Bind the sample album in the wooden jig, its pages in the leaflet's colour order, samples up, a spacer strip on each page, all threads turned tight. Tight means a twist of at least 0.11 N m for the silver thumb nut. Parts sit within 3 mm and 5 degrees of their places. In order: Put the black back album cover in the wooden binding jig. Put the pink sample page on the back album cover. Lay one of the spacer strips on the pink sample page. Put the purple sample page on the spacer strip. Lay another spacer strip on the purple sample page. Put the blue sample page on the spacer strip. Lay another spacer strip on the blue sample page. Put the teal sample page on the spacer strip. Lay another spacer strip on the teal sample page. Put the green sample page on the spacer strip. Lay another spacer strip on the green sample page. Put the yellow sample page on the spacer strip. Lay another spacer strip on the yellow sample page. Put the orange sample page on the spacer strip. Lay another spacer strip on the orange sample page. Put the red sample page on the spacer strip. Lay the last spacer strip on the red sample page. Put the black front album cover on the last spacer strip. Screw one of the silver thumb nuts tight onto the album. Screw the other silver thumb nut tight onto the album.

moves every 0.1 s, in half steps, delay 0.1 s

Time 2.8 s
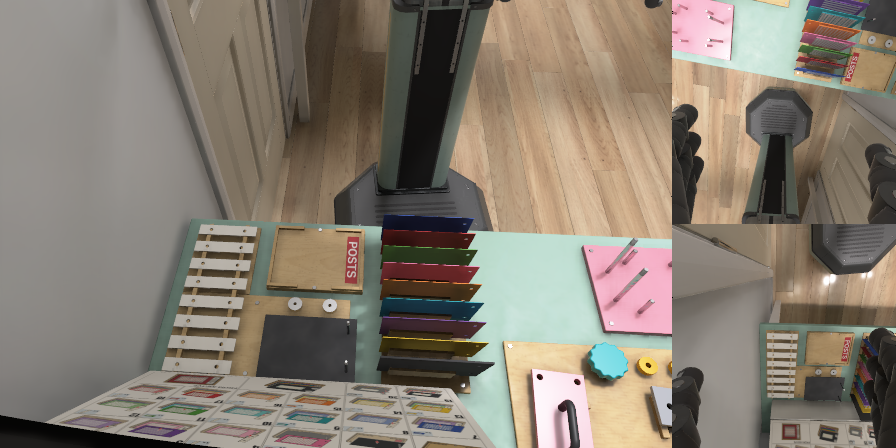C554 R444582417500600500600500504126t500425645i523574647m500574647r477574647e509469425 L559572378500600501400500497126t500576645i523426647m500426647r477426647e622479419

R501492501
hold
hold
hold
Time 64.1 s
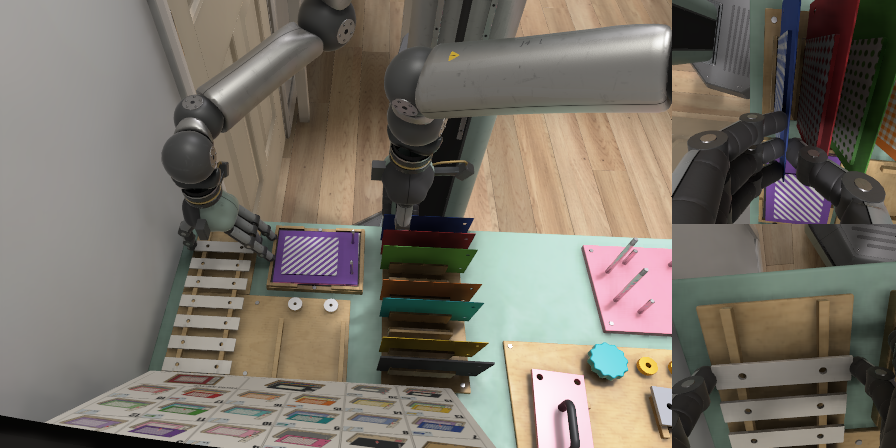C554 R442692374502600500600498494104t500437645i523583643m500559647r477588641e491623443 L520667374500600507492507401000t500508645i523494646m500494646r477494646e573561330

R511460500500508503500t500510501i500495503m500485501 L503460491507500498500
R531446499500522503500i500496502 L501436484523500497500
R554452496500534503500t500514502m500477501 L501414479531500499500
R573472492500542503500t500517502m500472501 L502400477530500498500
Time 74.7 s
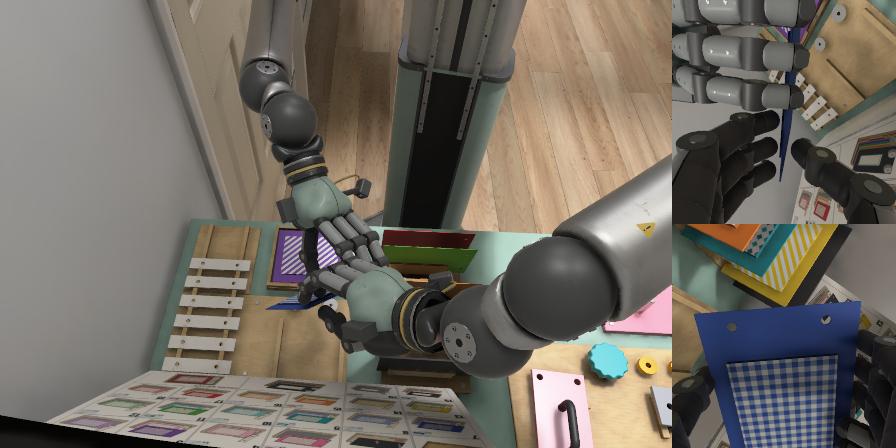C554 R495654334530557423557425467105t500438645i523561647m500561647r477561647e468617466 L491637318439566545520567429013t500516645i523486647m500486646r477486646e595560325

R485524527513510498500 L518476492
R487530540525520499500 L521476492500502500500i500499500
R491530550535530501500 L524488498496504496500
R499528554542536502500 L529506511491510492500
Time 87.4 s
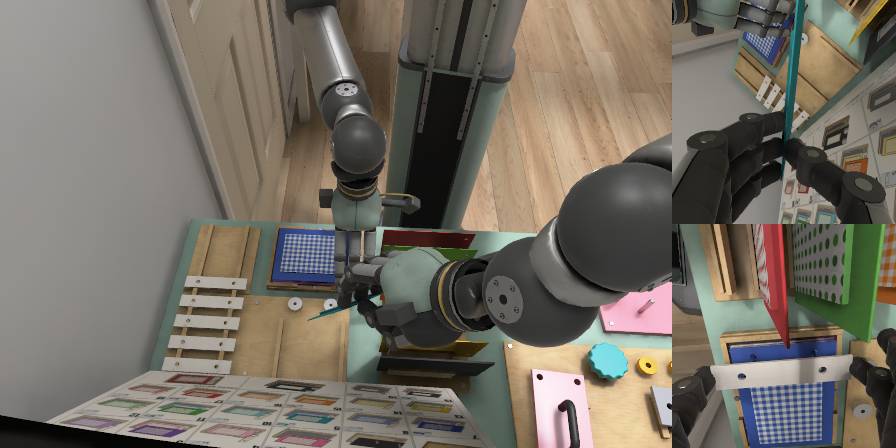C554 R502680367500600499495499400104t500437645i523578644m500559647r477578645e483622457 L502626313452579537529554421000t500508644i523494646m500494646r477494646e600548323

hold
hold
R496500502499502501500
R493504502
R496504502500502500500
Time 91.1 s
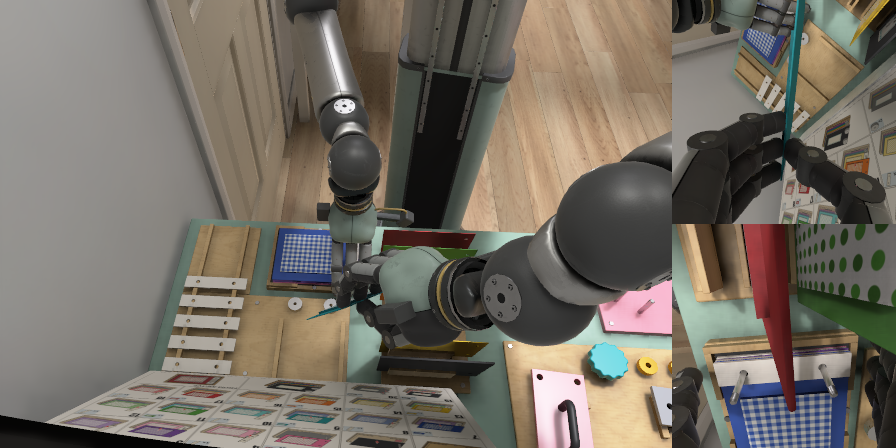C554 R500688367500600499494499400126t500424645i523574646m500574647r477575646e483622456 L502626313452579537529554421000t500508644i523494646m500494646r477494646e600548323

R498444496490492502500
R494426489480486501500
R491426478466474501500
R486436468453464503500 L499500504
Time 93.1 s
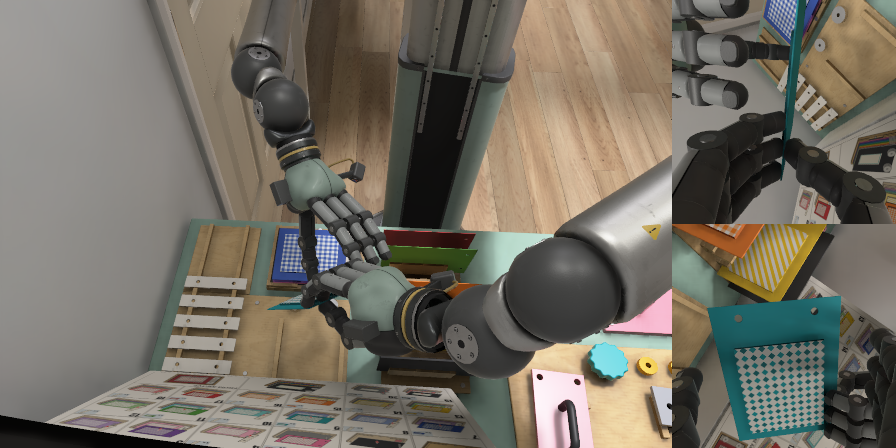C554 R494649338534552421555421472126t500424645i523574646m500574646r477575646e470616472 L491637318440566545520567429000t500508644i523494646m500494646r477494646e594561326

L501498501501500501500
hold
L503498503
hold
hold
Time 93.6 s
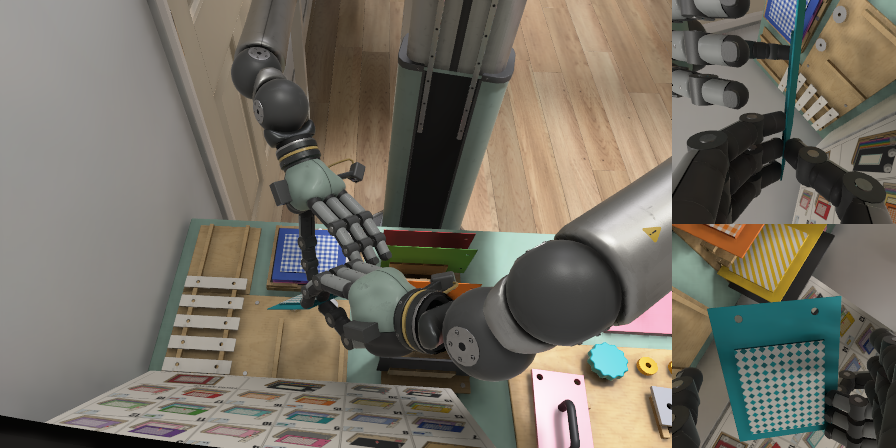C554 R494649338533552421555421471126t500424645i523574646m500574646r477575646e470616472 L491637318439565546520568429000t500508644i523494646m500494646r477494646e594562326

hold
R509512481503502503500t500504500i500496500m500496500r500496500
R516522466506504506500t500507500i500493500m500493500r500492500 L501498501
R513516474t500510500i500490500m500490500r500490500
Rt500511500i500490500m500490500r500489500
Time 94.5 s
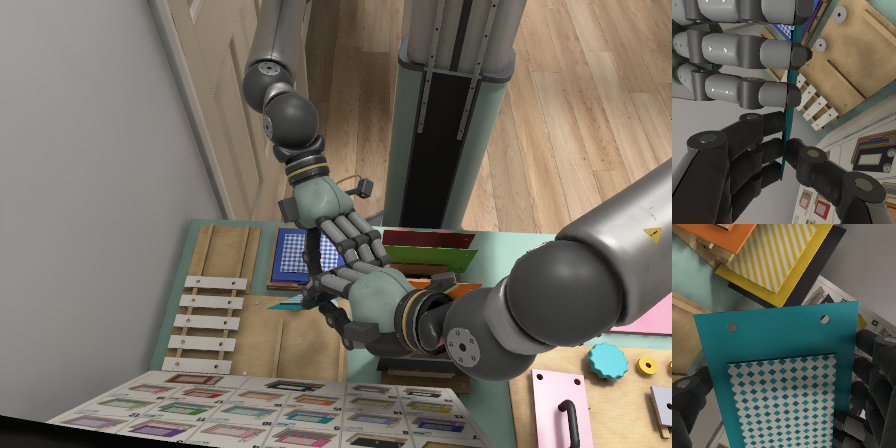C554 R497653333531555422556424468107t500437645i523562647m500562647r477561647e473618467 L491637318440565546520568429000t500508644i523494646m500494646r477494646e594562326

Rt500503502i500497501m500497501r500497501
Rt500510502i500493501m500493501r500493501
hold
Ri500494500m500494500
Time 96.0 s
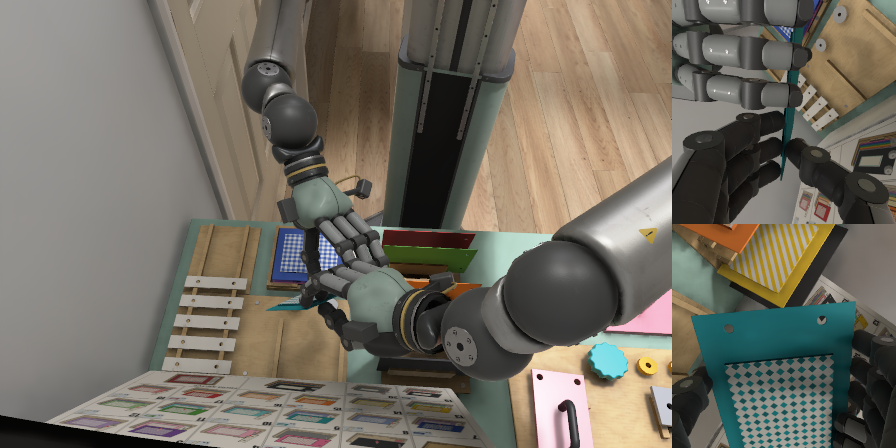C554 R496653333531555422556424468106t500435645i523559647m500559647r477559647e473618467 L490637318439565546520568429004t500512644i523490646m500490646r477490646e594562326

R492508509 L507492498t500506500m500495500
R486518514503502500500 L514482494t500503500m500497500r500497500
R484526526514510500500 L520476491
R487532540525520499500e527498518 L520476494499500499500i500499500
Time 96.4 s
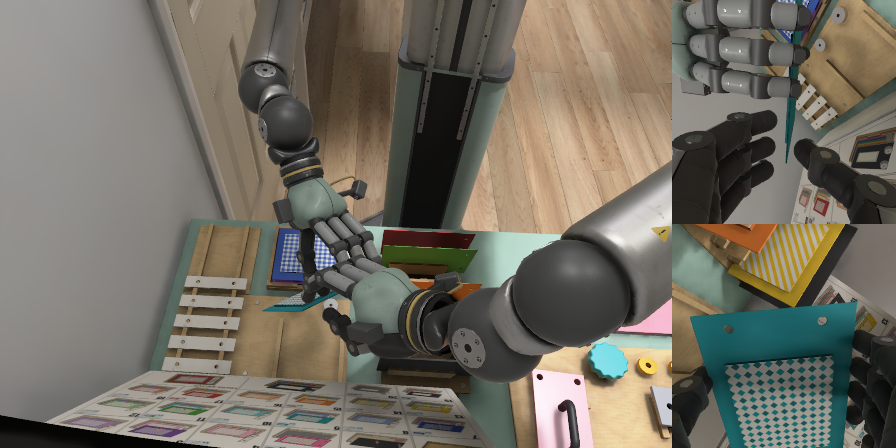C554 R493658336528558424555425463106t500435645i523559647m500559647r477559647e473617469 L493635317440565546520568429015t500517644i523485646m500485647r477485646e596560325

R493528548535530498500 L521488504497504497500
R498524551544538497500 L524502518494508494500
R500524555549540497500 L536516537487512488500
R500526552549540497500 L551524551478518482500e525478494
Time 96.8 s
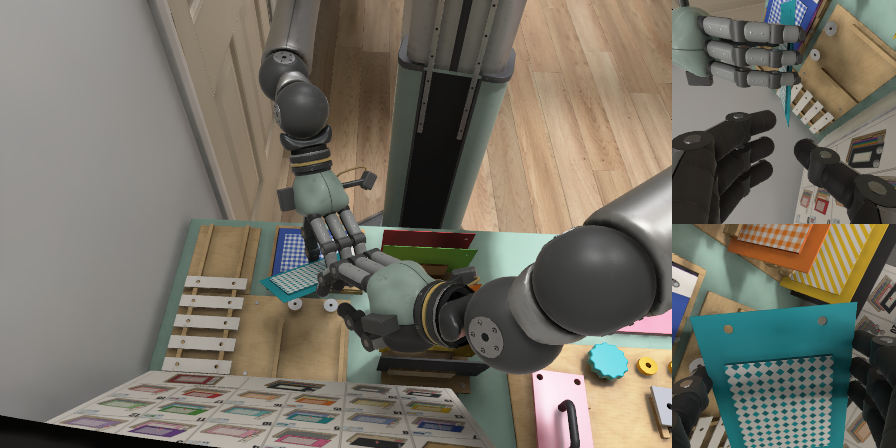C554 R492664348512580441539441429106t500435645i523558647m500559647r477559647e483617472 L499635321446571545519563425015t500517644i523485646m500485647r477485646e600558325

R500528552549540497500 L561530561474524478500e524472495
R501530554549540497500 L570536572472528474500e515476495
R498534551548538496500 L571538573471528472500e508480497
R496540551548538496500 L573538575470528474500e498484496
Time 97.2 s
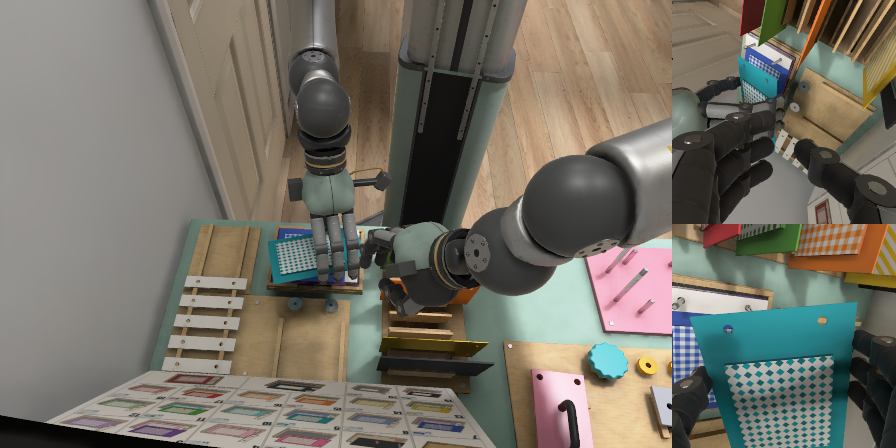C554 R491672360501596472513472405106t500435645i523558647m500559647r477559647e484619466 L514644335468588537513542410015t500517644i523485646m500485647r477484646e605553324

R500536544541532498500 L570536572471526475500e491488497
R499534535534526499500 L573538575471528472500
R499530521520516499500 L567534569474526475500
R500524508 L555530558478522479500
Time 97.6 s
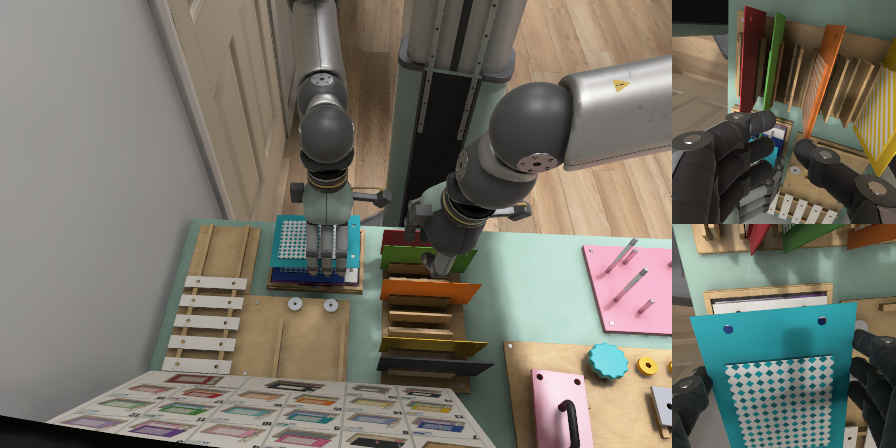C554 R490680368499600496494496400106t500435645i523558647m500559647r477559647e484621461 L530652350491598520499520402015t500517644i523485646m500485647r477484646e602551323

R500512503 L539522543484514485500
L522512526490508490500
L510504512
Ri500496501r500496500 L504500504499502499500
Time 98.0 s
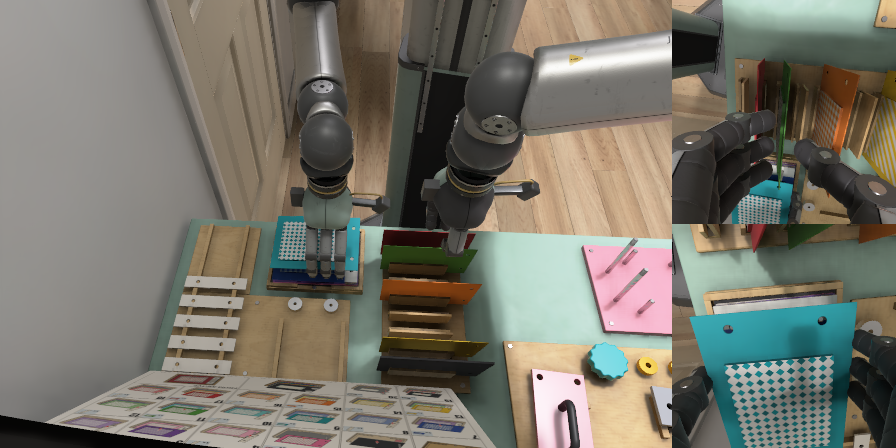C554 R490681368499600496493496400106t500435645i523558647m500559647r477559647e484621460 L536655356500599512493512401015t500517644i523485646m500485647r477484646e597553324

R501500501
hold
hold
hold
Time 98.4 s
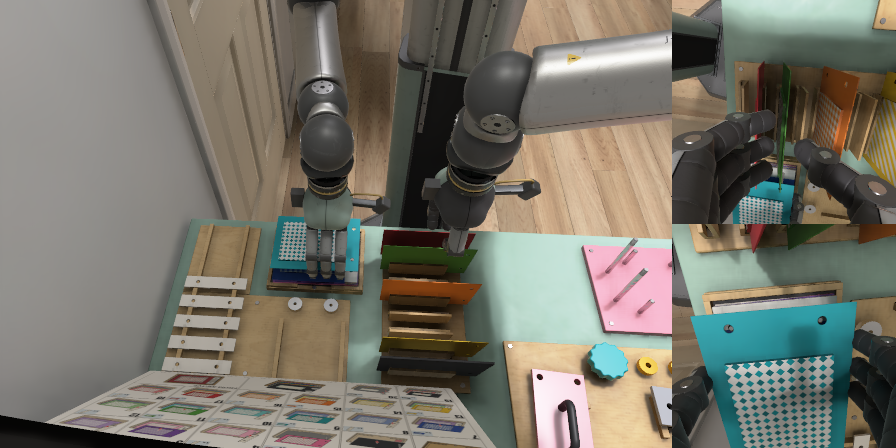C554 R490681368499600496493496400106t500435645i523559647m500559647r477559646e484621460 L536655356501599512493512401015t500517644i523485646m500485647r477484646e597553323

hold
L500500503
hold
L500498503
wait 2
R500500500
R499502501
R499504501
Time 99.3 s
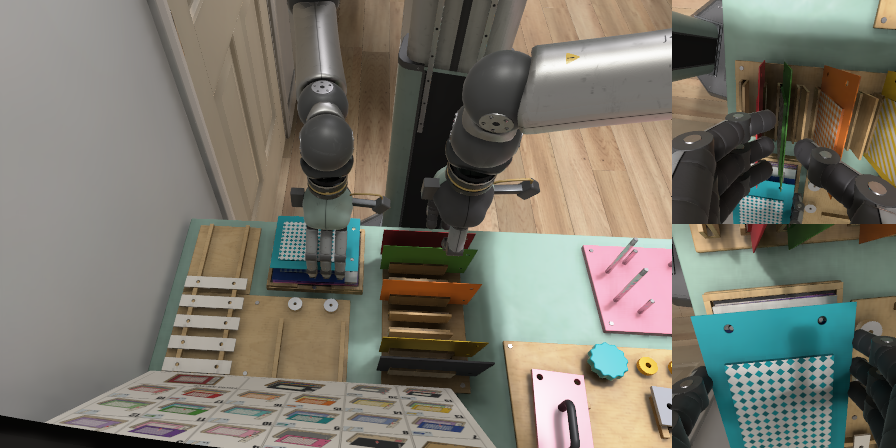C554 R490682368499600496493496400106t500435645i523559647m500559647r477559646e484621460 L536655356501599512493512401015t500517644i523485646m500485647r477484646e597553324

R501504501
R501502501
hold
hold
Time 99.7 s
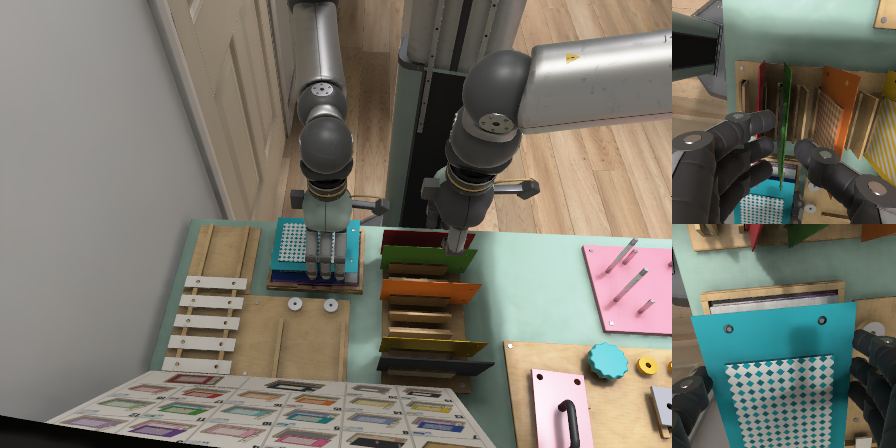C554 R490683368499600496493496400106t500435645i523559647m500559647r477559646e484621460 L536655356501599512493512401015t500517644i523485646m500485647r477484646e597553324

R500504500
R500510500
R501516501
R500520503
R500522503
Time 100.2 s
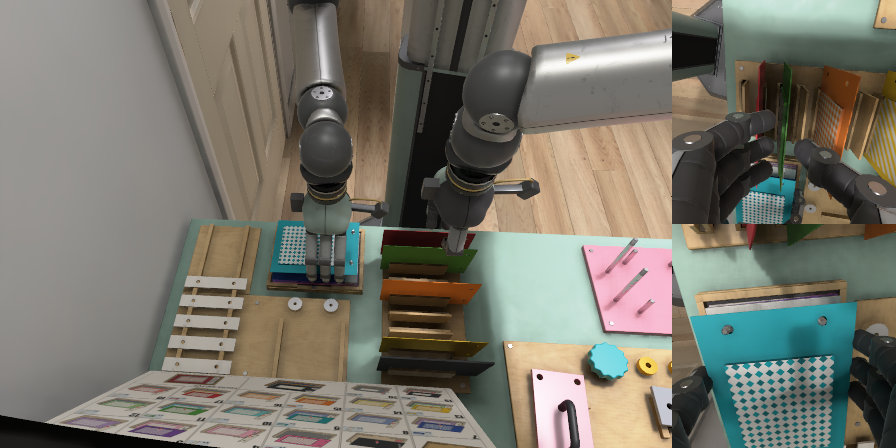C554 R490686368499600496493496400106t500435645i523559647m500559647r477559646e484621460 L536655356501599512493512401015t500517644i523485646m500485647r477484646e597553324

R501520501500500500500
R501512501
hold
hold
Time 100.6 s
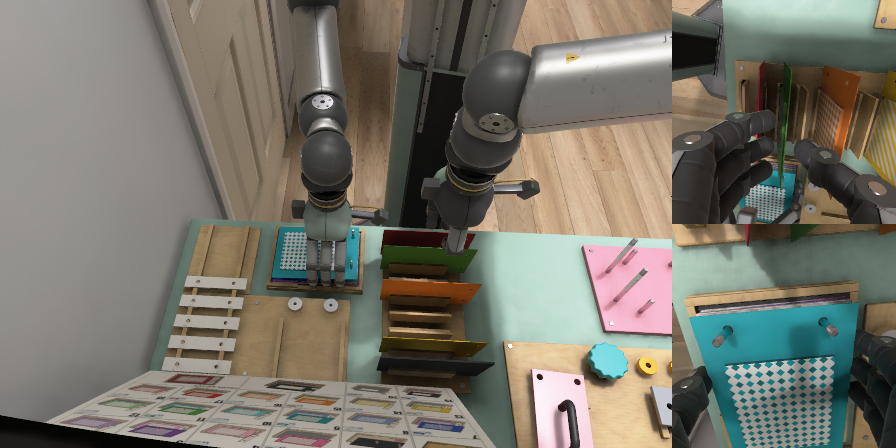C554 R490689368499600496493496400106t500435645i523558647m500559647r477559646e484621460 L536655356501599512493512401015t500517644i523485646m500485647r477484646e597553324

hold
Rt500508502i500499500m500496501r500498501
Rt500504502i500511499m500501502r500511499
Rt500495501i500524496m500504501r500528493
Rt500491500i500536487m500512500r500536487
Rt500492500i500530486r500531485
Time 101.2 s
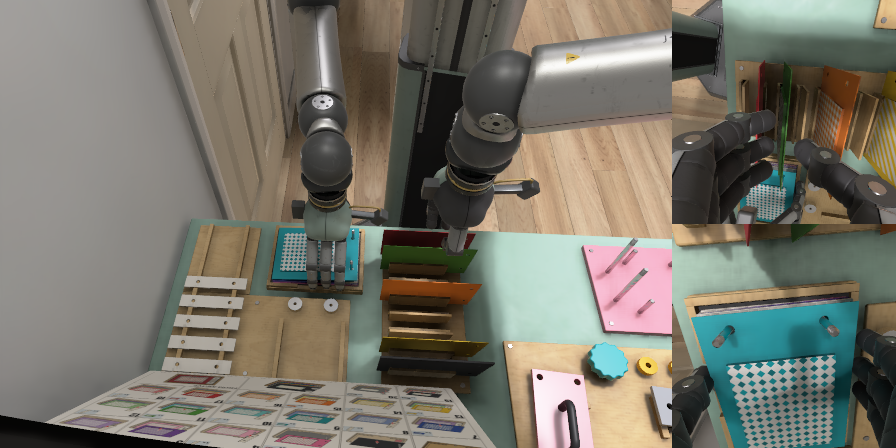C554 R490689368499600496493496400111t500434646i523574645m500562648r477576644e484621460 L536655356501599512493512401015t500517644i523485646m500485647r477484646e597553324

Rt500496500m500510499r500520487
Rt500497499i500510493r500509493
Rt500497499i500507495r500505496
hold
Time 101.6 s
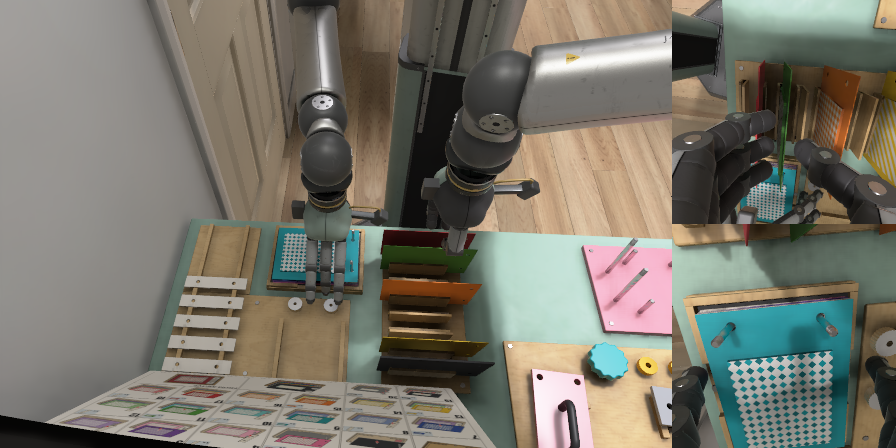C554 R490689368499600496493496400126t500428646i523599632m500574647r477601630e484621460 L536655356501599512493512401015t500517644i523485646m500485647r477484646e597553324

R500492503i500502498 Lt500498500i500503500m500503500r500503500
R500476503 Lt500499500i500501500m500501500r500501500
R493460499500492500500t500499500i500501499 L492502503t500494498i500503499m500503499r500503499
R479448496501480501500i500503497 L477506503501500499500t500499500i500502500m500502500r500502500
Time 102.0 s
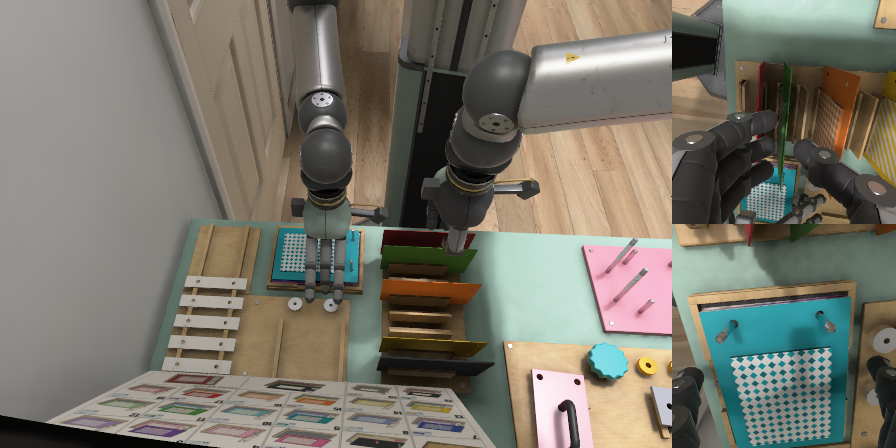C554 R490686368499600496494496400126t500425645i523600631m500574647r477603629e485621460 L535655356501599512493512401013t500516644i523486646m500486647r477486646e596553324

R460454493503464503500 L452512504504500498500t500499500i500501500r500501500
R440478487504448504500i500503497 L425520506506500500500t500494498i500504499m500504499r500503499
R432496485506438506500 L428530509506498500500t500499501i500501500m500501500r500501500
R427498483504434507500 L455540510504498501500t500498500i500502500m500502500r500501500e455524515
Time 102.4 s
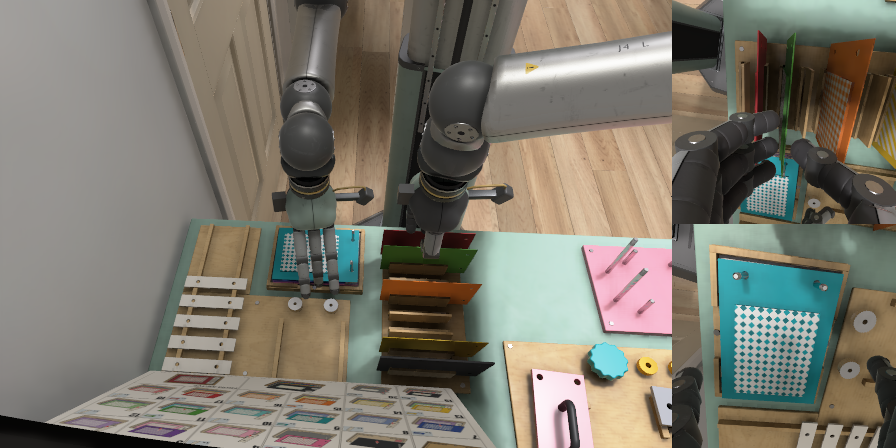C554 R480679365498600498526498403126t500424645i523601631m500574647r477603629e489622455 L523659357501599516493516401007t500513643i523488646m500489646r477488646e584557326

R427498483506434506500 L483540509501500501500t500493498i500504499m500504499r500504499
R432498485506434506500 L499532507t500501501i500499501m500500501r500499501
R433498483504436504500 L503520506m500498501r500499501
R430498483506436503500 L503508503500500500500m500497501r500498501
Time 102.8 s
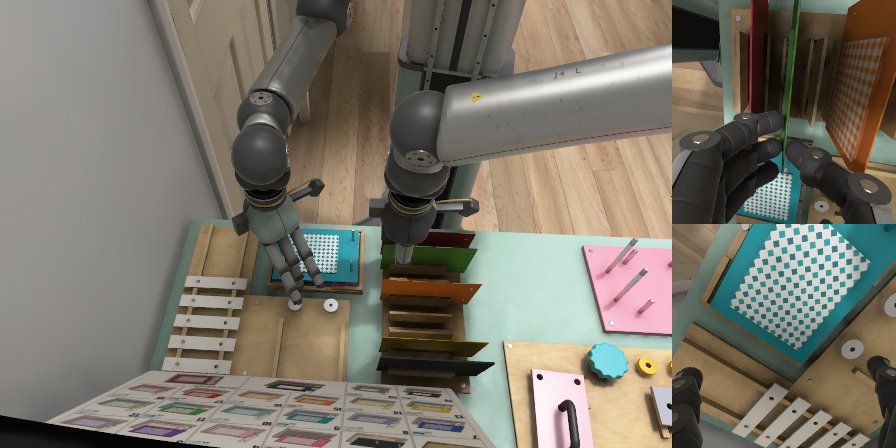C554 R463679361495600500570503428126t500424645i523601631m500574647r477603629e489623446 L519667358501599517494517402002t500510643i523490646m500490646r477489646e580561328

R427498483506434500500 L501500501
R426498485506434497500
R433502486503440497500
R440510487501446496500
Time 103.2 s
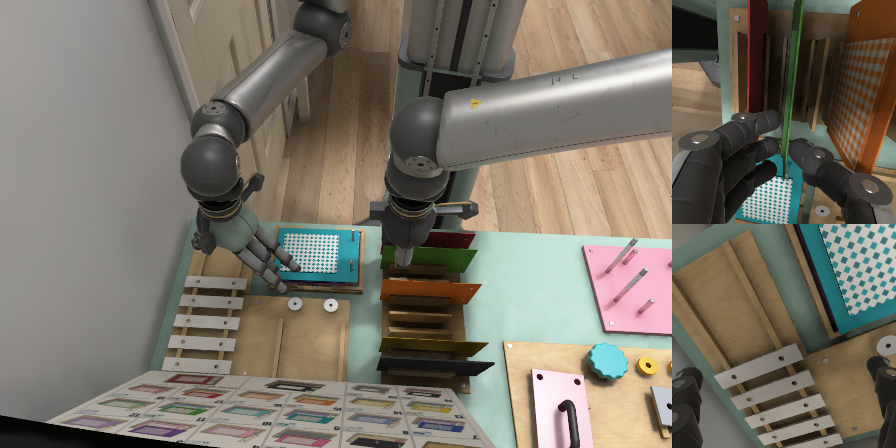C554 R447679357497600502595504471126t500424645i523601631m500574647r477603629e488623434 L519668358501598517493517402007t500513645i523488647m500488647r477488647e580561328

R459520491500460494500
R482528496497482494500
R496522502497496497500
R500508503499500499500
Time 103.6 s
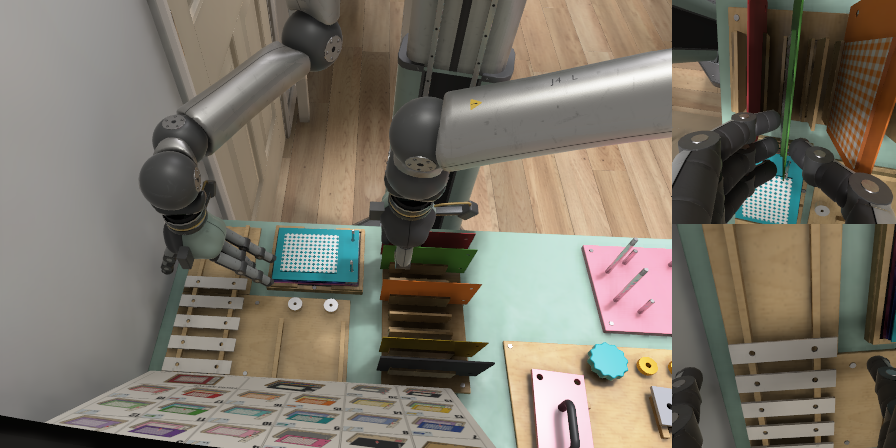C554 R440684356501600501600499494126t500424645i523601631m500574647r477603629e484622429 L519668358501598517494517402008t500513645i523488647m500488647r477488647e580561328

hold
hold
hold
hold
R503514503t500502500i500502498m500498500 Lt500499500i500502500m500502500r500502500
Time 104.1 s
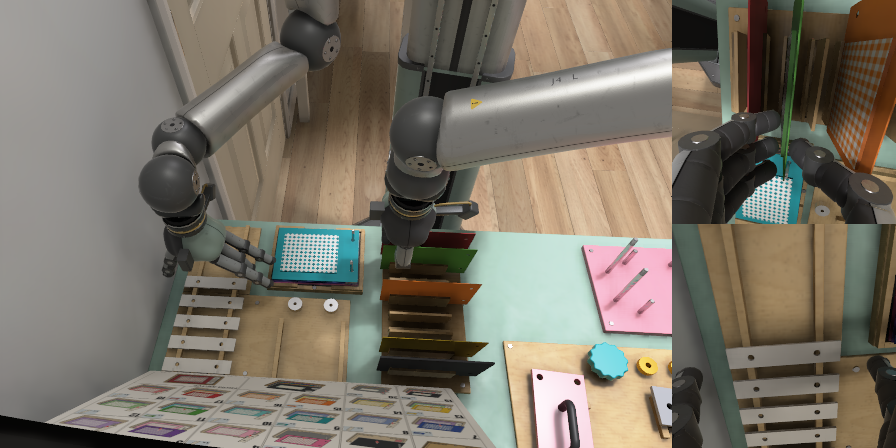C554 R440685356501600500600499494126t500424645i523601631m500574647r477603629e484622429 L519668358501598517494517402008t500513645i523488647m500488647r477488647e580561328

R504528501t500506500m500495500 Lt500495500i500505500m500506500r500505500
R503530500t500509500m500491500
R501526501t500510500m500490500 Li500506500m500506500r500505500
R503518503t500509499 Lt500495500i500505500r500505500
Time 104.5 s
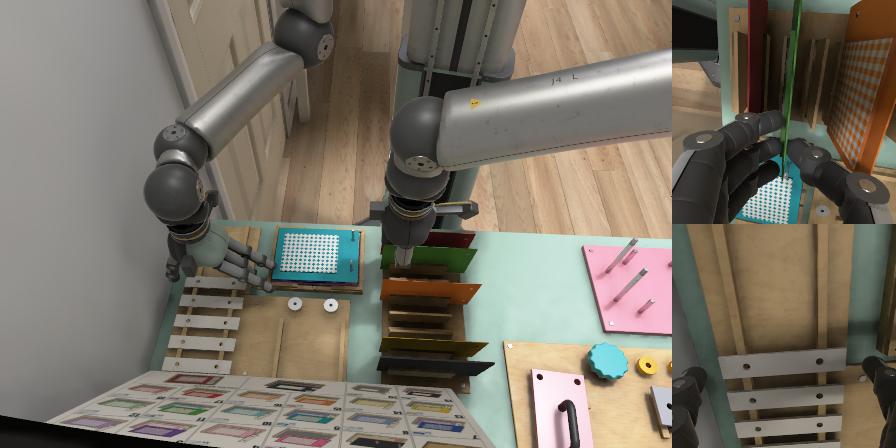C554 R440691355501600500600499494118t500431646i523600632m500567647r477603629e480622431 L519668358501599517494517402000t500510645i523492647m500492647r477492647e580561328

R501506501t500503501i500502498m500494502r500498502 Lt500495497i500503498m500503498r500502498
Rt500509502i500499501m500483502r500494505 Lt500488494i500505497m500506497r500505497
Rt500515503i500495504m500472502 Lt500484491i500507496m500508496r500507496
Rt500518502i500492506m500473501r500494505 Lm500508496
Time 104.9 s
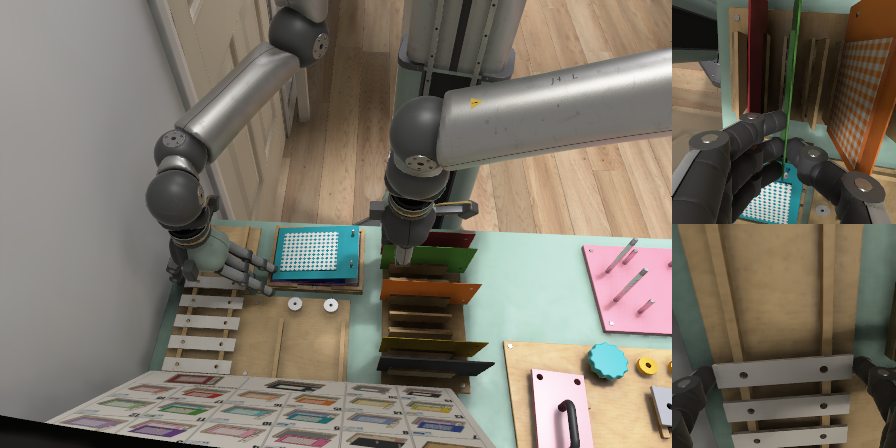C554 R440692355502600500600498494105t500436646i523601631m500559648r477600632e479622431 L519668358501599517494517402000t500508644i523494646m500494647r477493646e580561328

Rt500520501m500474500r500494505 Lt500485492i500508496m500509496r500508497
Rt500520501i500494505m500473500r500494505
Ri500494505r500493505
hold
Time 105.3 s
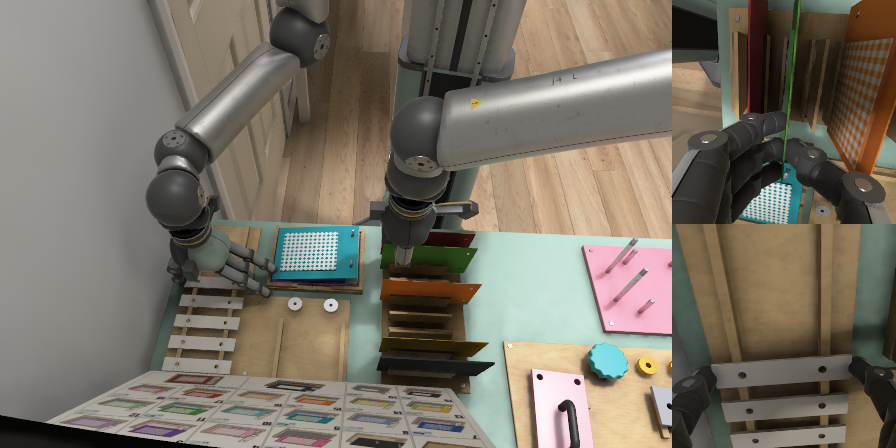C554 R440692355502600500600498494104t500437646i523600632m500559648r477593637e480622431 L519668358501598517493517402000t500508644i523494646m500494646r477494646e580561328

Rt500517501i500493505m500473500
Rt500516502i500493506m500474501r500496502
Rt500515502m500476501r500496503 L503498500
Rt500514502i500494505m500477501r500495503
Rm500479501
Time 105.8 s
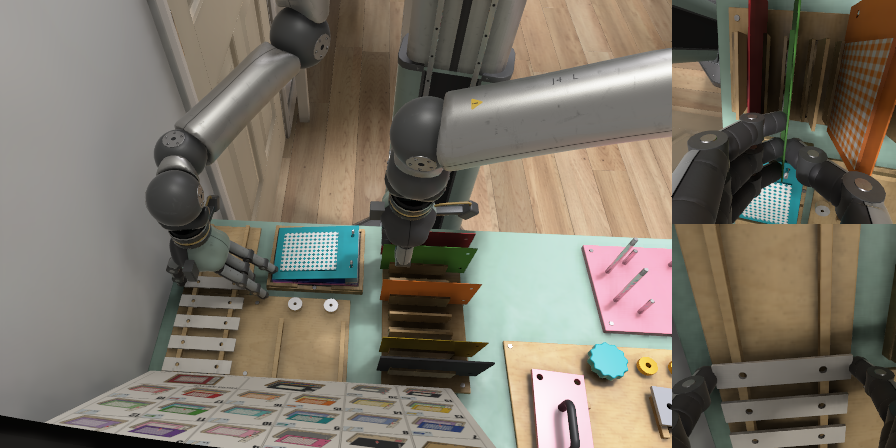C554 R440692355503600500600497494104t500437646i523599632m500559648r477587641e480622431 L519668358501598517494517402000t500508644i523494646m500494646r477494646e580561328

Rt500513502i500492506m500480501r500500499
Ri500491507r500500499
R500492503m500481501r500499501 L503492500
R500478503i500493506r500495502 L501480499
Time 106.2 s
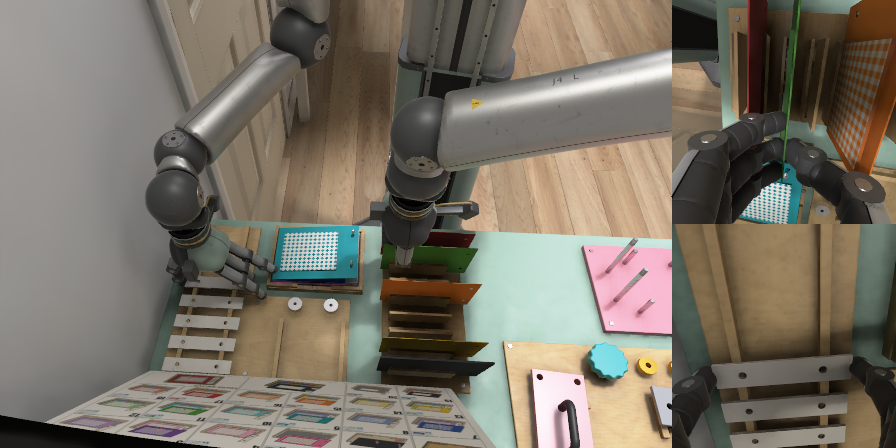C554 R440692356503600500600497494104t500437646i523599633m500559648r477584642e480622431 L519668358501598517494517402000t500508644i523494646m500494646r477494646e581561328

R510462504500508503500i500492506 L501458496506500500500
R531446508499522501500t500512502r500499500 L501432490514500500500
R555452511499538501500r500497501 L501410487520500499500
R577470515502554504500m500482501 L501394487517500500500e515432484
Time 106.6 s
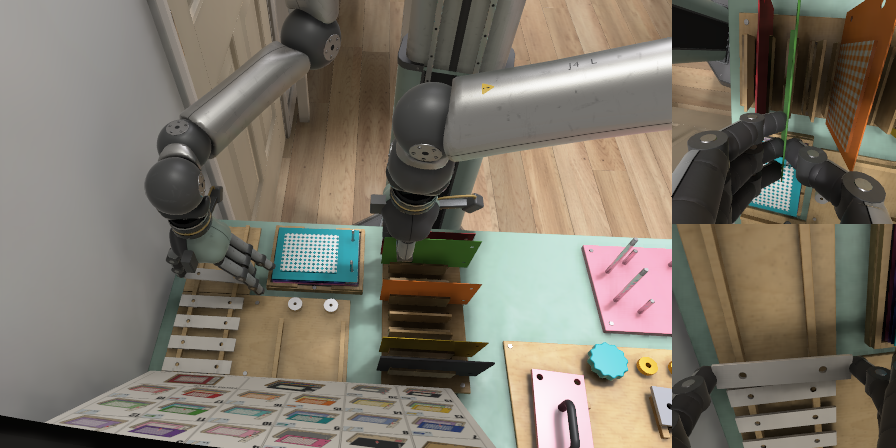C554 R444683356502600499598498482104t500437646i523589640m500559648r477580644e489623433 L519656356501597524494524403000t500508644i523494646m500494646r477494646e584554325

R588486518502562504500 L497396475513496501500e514420486
R591492520500566503500t500517502m500476501 L486408456512486508500e529436487
R588492518499566501500t500519502m500473500 L476432433513476515500e546470492
R588490515499564501500m500472500 L468458412513468521500e545494493
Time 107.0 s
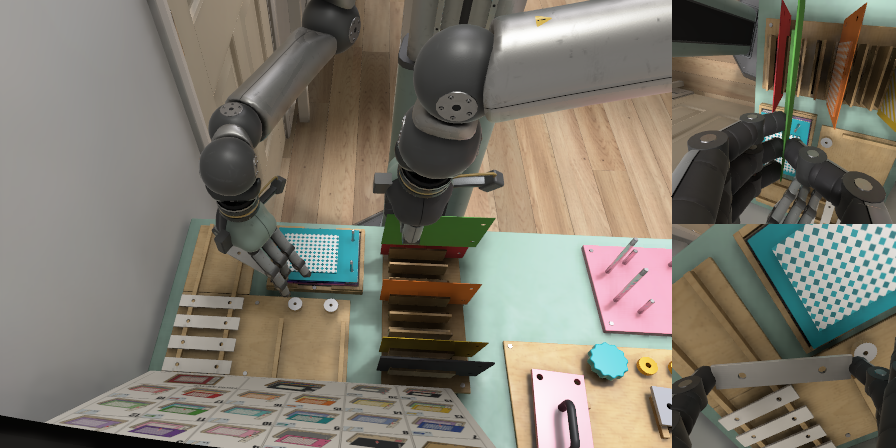C554 R463680360498600500579501439104t500437646i523589640m500559647r477578645e492623446 L517635349495594533499533406000t500508644i523494646m500494646r477494646e591541322

R590492516497564500500 L463472399516460524500e544520497
R591492518497566500500t500519502 L462476395518458525500e538532500
R592492519497566497500 L464478402515460525500
R590490519498566496500 L465478415512464522500
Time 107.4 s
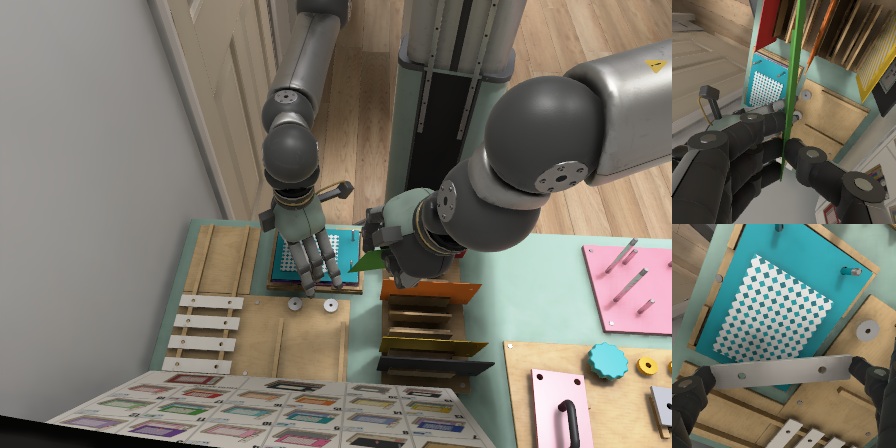C554 R483679364497600499541501409104t500437646i523589640m500558647r477578645e487622455 L508629326468586539519546413000t500508644i523494646m500494646r477494646e599546322

R580492518498560496500 L476482436509472517500
R570494514497552494500 L485488458506482511500
R550502511498536496500 L490492479503490506500
R527514506500518497500 L496496493500496503500
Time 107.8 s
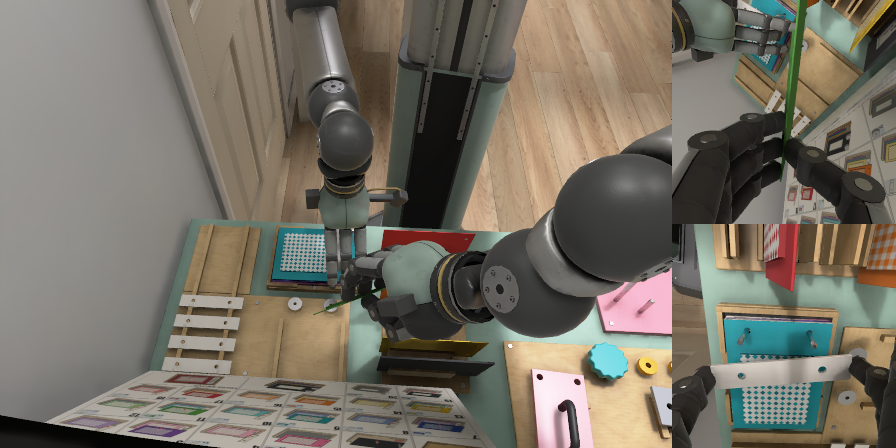C554 R500677367499600498499498400104t500437646i523589640m500558647r477578645e482622457 L502626313452579538529555421000t500508644i523494646m500494646r477494646e600548323

R506518503500506497500
hold
hold
R501498501
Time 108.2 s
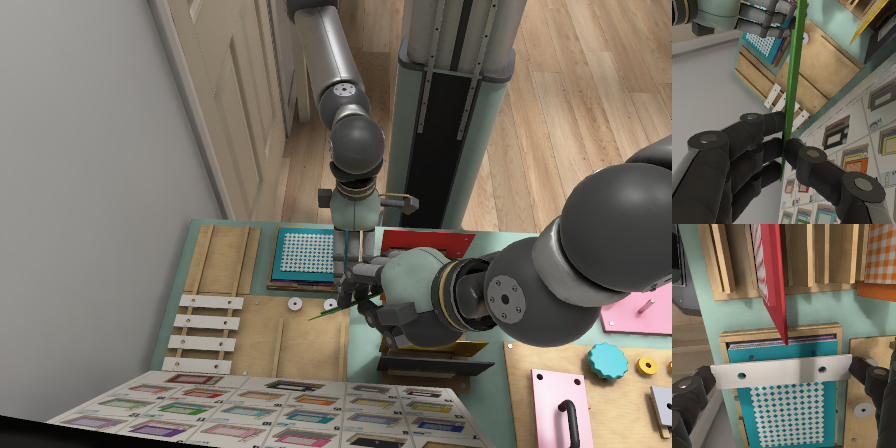C554 R501680367500600499494499400104t500437646i523589640m500558647r477578645e483622457 L502625313451579537529555421000t500508644i523494646m500494646r477494646e601548323

hold
hold
L500498503
L499498504
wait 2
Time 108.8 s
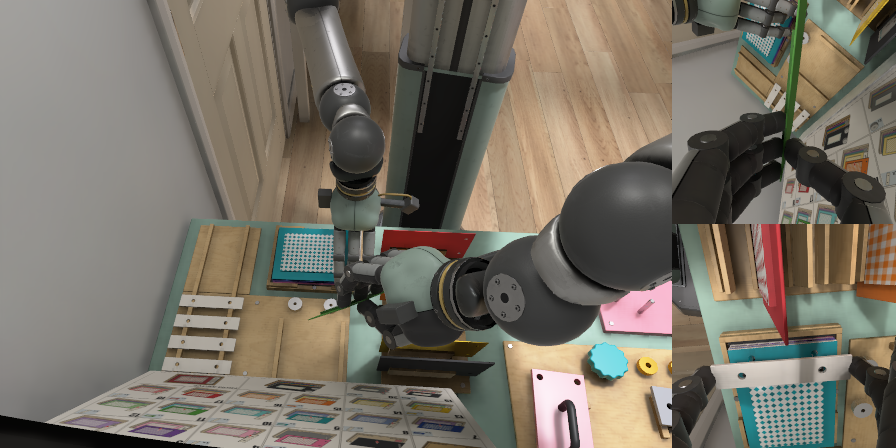C554 R501680367500600499494499400104t500437646i523589640m500558647r477578645e484622457 L502625313451579537529555421000t500508644i523494646m500494646r477494646e601548323

hold
R496500502
R493504502
R496506502 Lt500486493i500507497m500510496r500508496
R499504501
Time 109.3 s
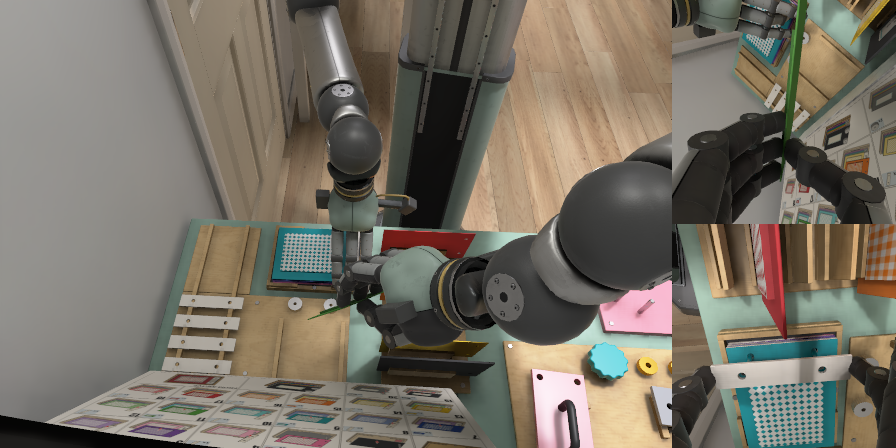C554 R500681367500600499494499400104t500437646i523589640m500558647r477578645e484622457 L502625313451579537529555421000t500508644i523494646m500494646r477494646e601548323

hold
hold
R500504503
R500510503
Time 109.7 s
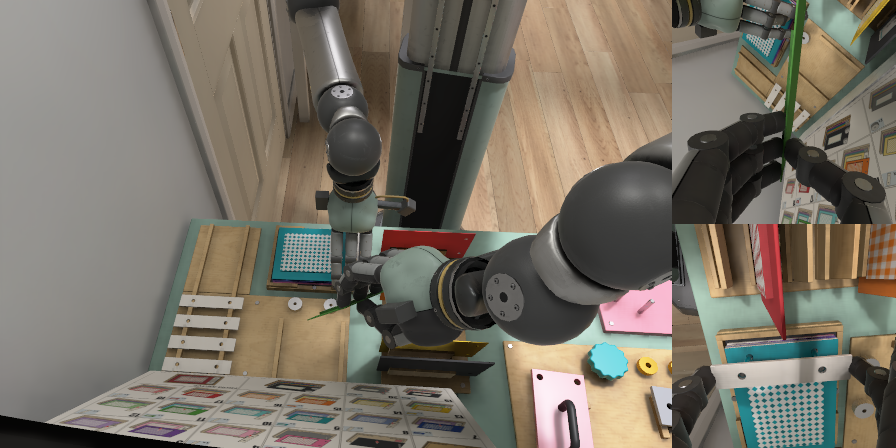C554 R500682367500600499494499400104t500437646i523589640m500558647r477578645e484622457 L502625313451579537529555421000t500508644i523494646m500494647r477494646e601548323

R500518503
R499520501
R500522500
R501520501
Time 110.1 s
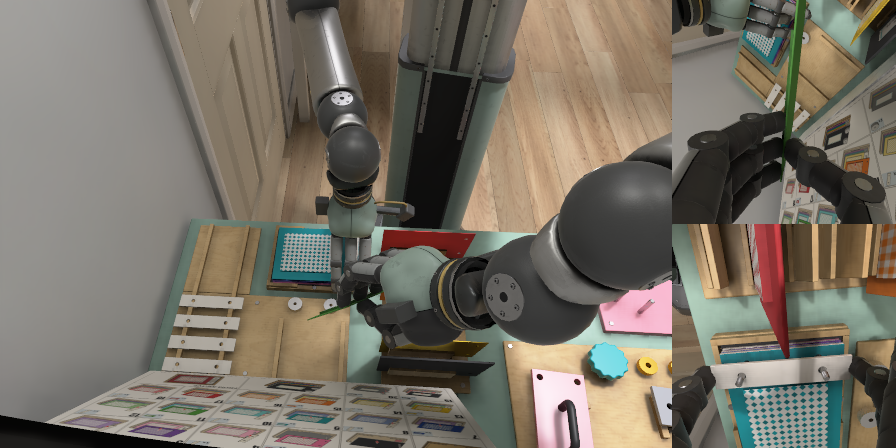C554 R500686367500600499494499400104t500437646i523589640m500558647r477578645e484622457 L502625313452579537529555421000t500508644i523494646m500494647r477494646e601548323

R501512501
hold
hold
hold
Rt500518502i500499500m500479502
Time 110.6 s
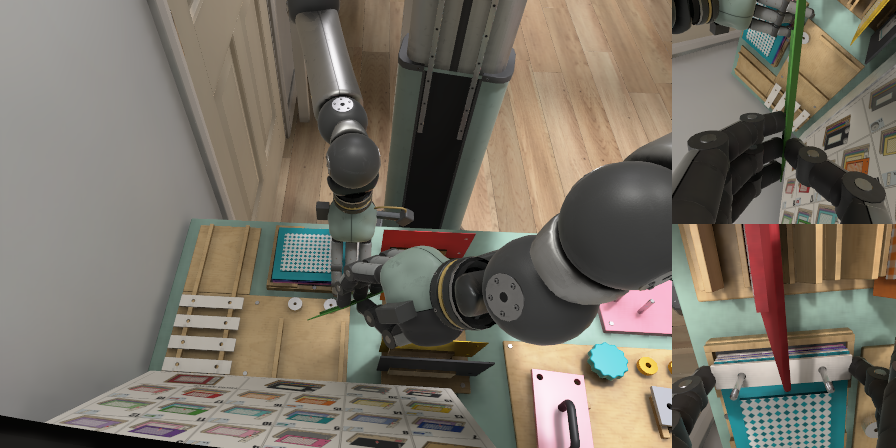C554 R500688367500600499494499400104t500437646i523587641m500560648r477577645e484622457 L502625313451579537529555421000t500508644i523494646m500494647r477494646e601548323

Rt500510503i500495503m500485503r500499501
Rt500500503i500494503m500500503r500498501
Rt500491500i500488505m500507500r500497501
Rt500491499m500513498r500497501
Ri500492503
Rt500493498m500509498
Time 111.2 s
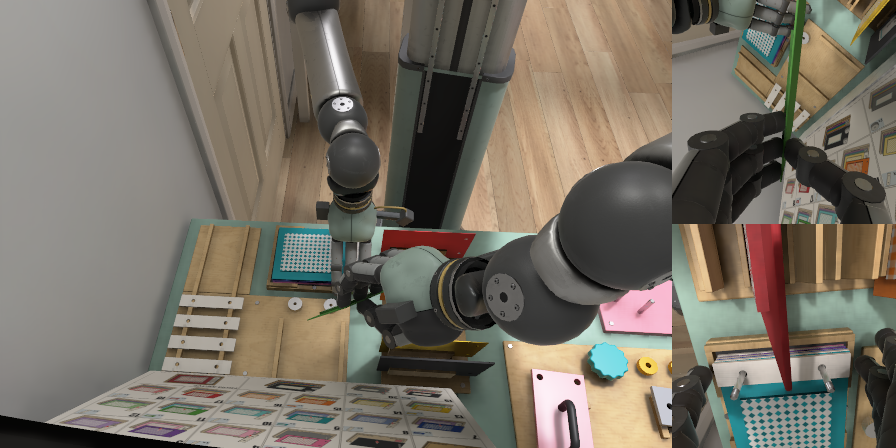C554 R500688367500600499494499400123t500429646i523575646m500570647r477575646e484622457 L502625313451579537529555421000t500508644i523494646m500494647r477494646e601548323

hold
Lm500509496
hold
hold
R500484503
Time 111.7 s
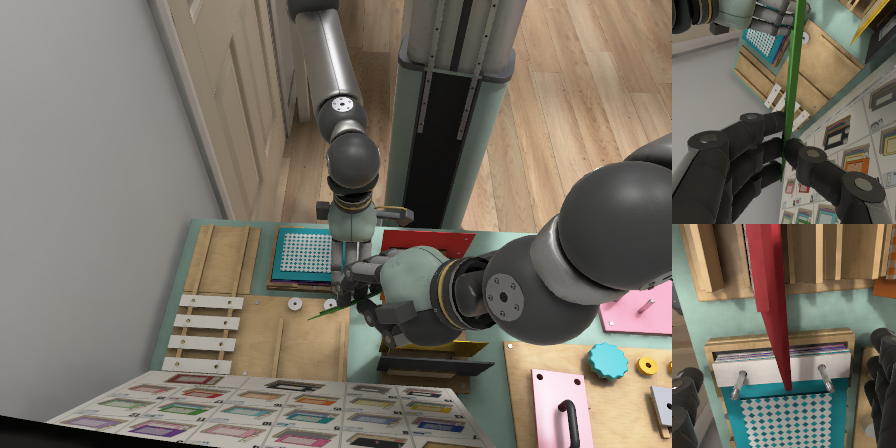C554 R500688367500600499494499400126t500425645i523574647m500574646r477574646e484622457 L502625313452579537529555421000t500508644i523494646m500494647r477494646e601548323

R500466500499500501500
R497446494490492502500
R494430486477482501500
R489430476463472501500 Lm500510495
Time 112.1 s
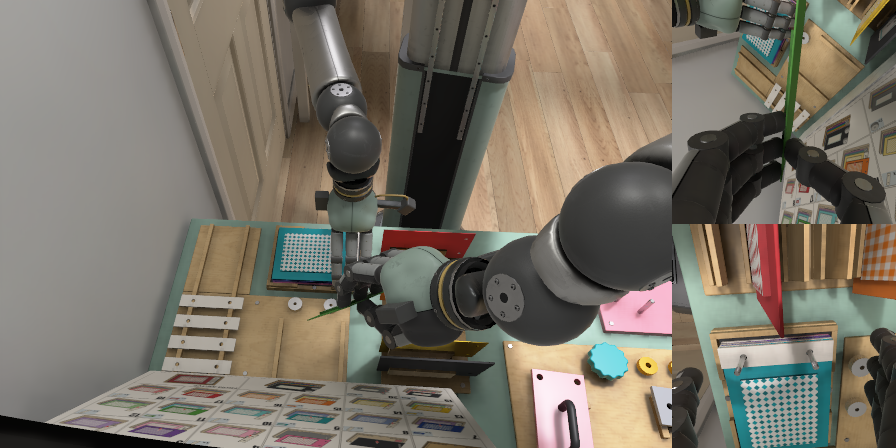C554 R500677365500600490500490400126t500425645i523574647m500574646r477574646e481621460 L502626313451579537529555421000t500508644i523494646m500494647r477494646e601548323

R488440469453466503500
R486442465448462503500 L496504504503500503500
R486444462448460503500e501482554 L489512509503500506500
R486446462448462503500e504482545 L479522513507500510500
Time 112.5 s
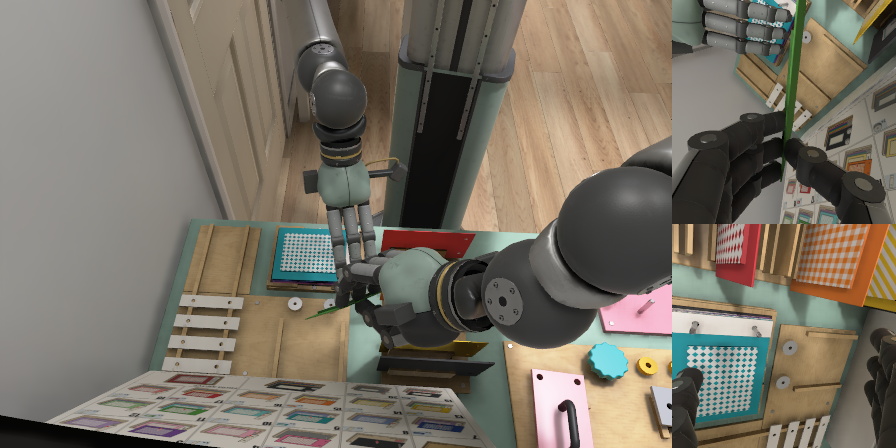C554 R497664356507589455528455415126t500425645i523574647m500574646r477574647e478617471 L501627314450578538528556422000t500508644i523494646m500494646r477494646e600550323

R485446464448462503500 L471532516510500512500
R486446462446460501500 L465538519512498514500
R486448462449460501500 L466536518510498515500
R489456459455466501500 L473526513507500513500
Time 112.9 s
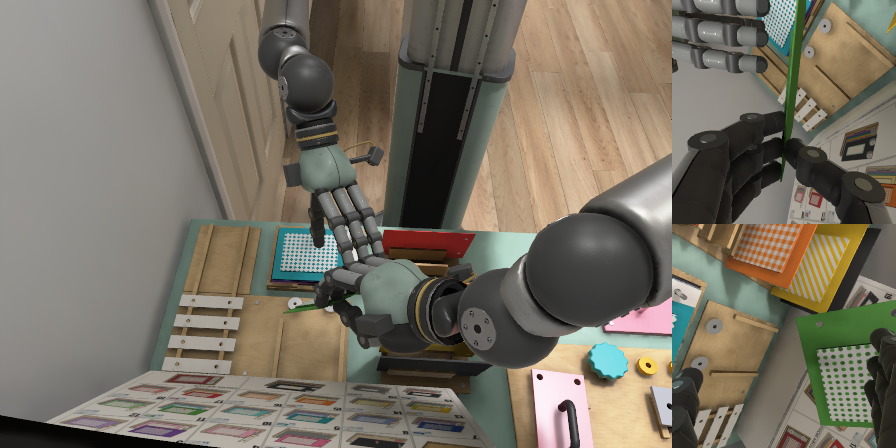C554 R494652347523566429549429450126t500425645i523574647m500574646r477574647e470613477 L493634317442569544522565427000t500508644i523494646m500494646r477494646e596559325

R495468456460470501500 L485516510506500508500
R505490463475482501500 L494506506
R509506473
R511506486 L504496501500498500500
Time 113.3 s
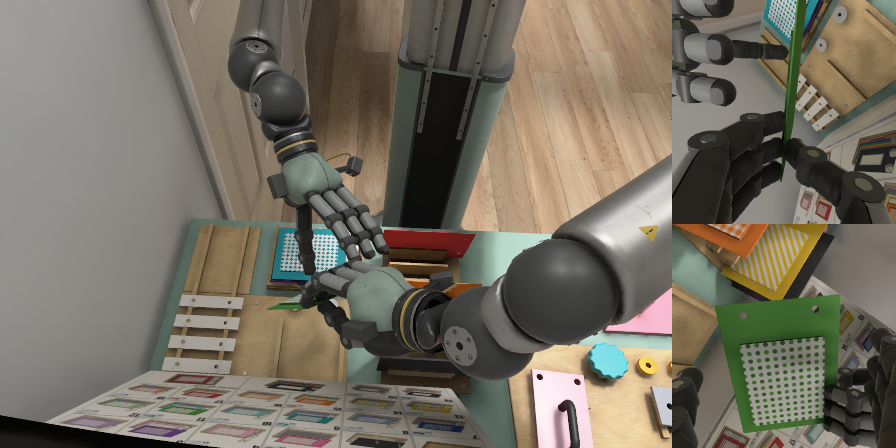C554 R494649339533552421555421472126t500425645i523574647m500574646r477574647e465614472 L490637318440565546519568429000t500508644i523494646m500494646r477494646e594561326

hold
hold
hold
R507510481504502501500t500502500i500498500m500498500r500498500
